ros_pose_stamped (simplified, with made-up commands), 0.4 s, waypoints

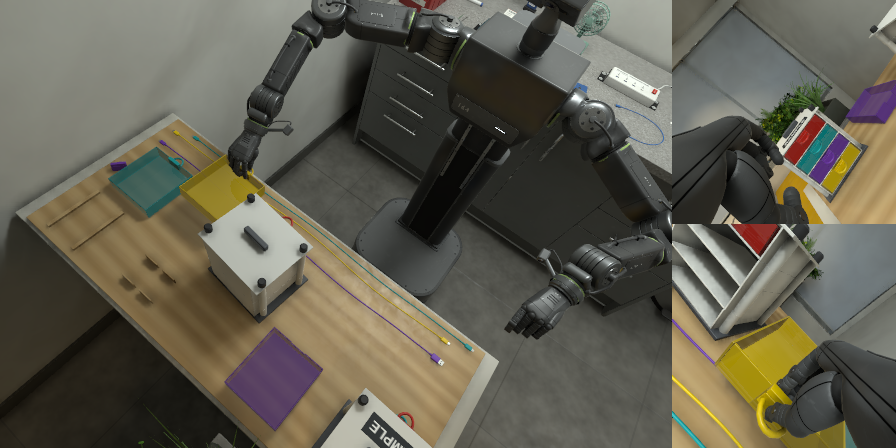R 606 -426 96, 19 3 -98, 97 18 19, 4, tips 14 30 104, 18 47 107, 3 45 105, -12 42 103, -23 41 91. L 601 315 257, 51 -3 -86, -81 32 -49, 15, tips 14 -20 90, 14 -59 91, 5 -37 62, -8 -34 55, -18 -33 50. Base. Camera 1065 98 1010, -47 -22 -85, -61 78 14
right_pose: {position: {x: 0.6056, y: -0.4256, z: 0.0957}, orientation: {x: 0.637, y: 0.765, z: 0.072, w: 0.063}}
right_gripper: {position: 0.0035}
right_thumb: {thumb_x: 0.0136, thumb_y: 0.0296, thumb_z: 0.1044}
right_index: {index_x: 0.0178, index_y: 0.0465, index_z: 0.1066}
right_middle: {middle_x: 0.0032, middle_y: 0.0450, middle_z: 0.1050}
right_ring: {ring_x: -0.0120, ring_y: 0.0418, ring_z: 0.1026}
right_little: {little_x: -0.0231, little_y: 0.0409, little_z: 0.0914}
left_pose: {position: {x: 0.6008, y: 0.3150, z: 0.2565}, orientation: {x: -0.559, y: 0.785, z: -0.167, w: 0.207}}
left_gripper: {position: 0.0151}
left_thumb: {thumb_x: 0.0143, thumb_y: -0.0199, thumb_z: 0.0904}
left_index: {index_x: 0.0144, index_y: -0.0586, index_z: 0.0913}
left_middle: {middle_x: 0.0052, middle_y: -0.0367, middle_z: 0.0623}
left_ring: {ring_x: -0.0081, ring_y: -0.0338, ring_z: 0.0554}
left_little: {little_x: -0.0179, little_y: -0.0326, little_z: 0.0497}
base: {forward: 0.0000, left: 0.0000, turn_left: 0.000}

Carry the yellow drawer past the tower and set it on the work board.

right_pose: {position: {x: 0.5145, y: -0.3998, z: 0.1016}, orientation: {x: 0.630, y: 0.773, z: 0.060, w: 0.045}}
right_gripper: {position: 0.0000}
right_thumb: {thumb_x: 0.0129, thumb_y: 0.0655, thumb_z: 0.0835}
right_index: {index_x: 0.0154, index_y: 0.0213, index_z: 0.0937}
right_middle: {middle_x: 0.0038, middle_y: 0.0376, middle_z: 0.1009}
right_ring: {ring_x: -0.0087, ring_y: 0.0319, ring_z: 0.0966}
right_little: {little_x: -0.0231, little_y: 0.0414, little_z: 0.0914}
left_pose: {position: {x: 0.6006, y: 0.3158, z: 0.2565}, orientation: {x: -0.560, y: 0.785, z: -0.168, w: 0.207}}
left_gripper: {position: 0.0152}
left_thumb: {thumb_x: 0.0154, thumb_y: -0.0195, thumb_z: 0.0914}
left_index: {index_x: 0.0147, index_y: -0.0589, index_z: 0.0914}
left_middle: {middle_x: 0.0052, middle_y: -0.0368, middle_z: 0.0612}
left_ring: {ring_x: -0.0081, ring_y: -0.0338, ring_z: 0.0551}
left_little: {little_x: -0.0177, little_y: -0.0326, little_z: 0.0498}
base: {forward: -0.0004, left: 0.0003, turn_left: 0.000}
